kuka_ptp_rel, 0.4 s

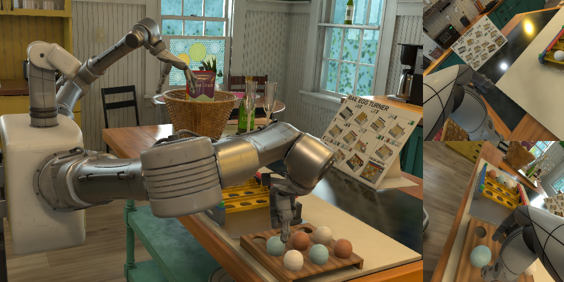R joints 101 101 -94 118 134 -57 -45, 506 -368 98, 0 0 -100, 32 95 0, 32, tips 13 17 134, 16 84 136, 7 47 80, -11 44 71. L joints 68 88 -22 117 100 -90 31, 543 359 296, 0 0 -100, -94 34 0, 104, tips 9 10 133, 25 -112 135, 6 -113 135, -11 -113 131. Torso joints 570. Base. Camera -71 -1136 561, 44 86 -27, 89 -45 4

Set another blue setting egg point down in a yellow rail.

R: PTP_REL {A1 -0.94, A2 -0.22, A3 -0.27, A4 0.62, A5 -0.59, A6 1.31, A7 -0.09}
R: GRIP(32.6)
L: PTP_REL {A1 0.04, A2 -0.06, A3 -0.04, A4 -0.04, A5 -0.04, A6 -0.04, A7 0.00}
